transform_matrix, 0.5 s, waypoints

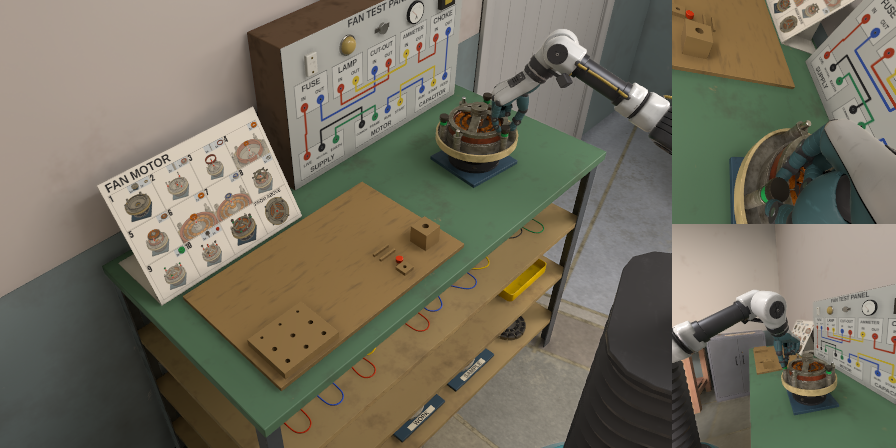R 496 -493 156, -1 0 -100, 86 51 -1, 6, tips 15 33 124, 16 64 125, 7 44 67, -10 40 59, -21 40 53. Base. Camera 212 905 1098, 36 -65 -67, -89 -45 -4
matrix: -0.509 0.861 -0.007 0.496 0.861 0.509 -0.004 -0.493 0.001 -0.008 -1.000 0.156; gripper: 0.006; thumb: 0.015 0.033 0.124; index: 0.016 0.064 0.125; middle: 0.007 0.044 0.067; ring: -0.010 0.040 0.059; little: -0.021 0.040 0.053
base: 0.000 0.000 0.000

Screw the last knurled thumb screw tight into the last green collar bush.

matrix: 0.281 0.960 -0.005 0.496 0.960 -0.281 -0.002 -0.493 -0.003 -0.004 -1.000 0.156; gripper: 0.000; thumb: 0.019 0.064 0.109; index: 0.021 0.032 0.110; middle: 0.007 0.045 0.063; ring: -0.011 0.042 0.056; little: -0.021 0.041 0.051
